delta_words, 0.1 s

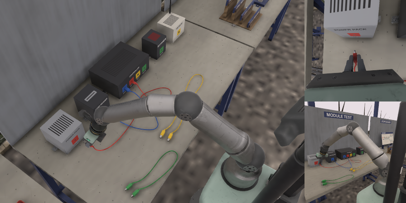R -278 1147 641, -40 91 -5, 41 23 88, 12. Camera 1217, 0 79 61, 100 -1 0

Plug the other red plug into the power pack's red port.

R left 28 down 8 away 2 tipnear 1 cw 8 close 9
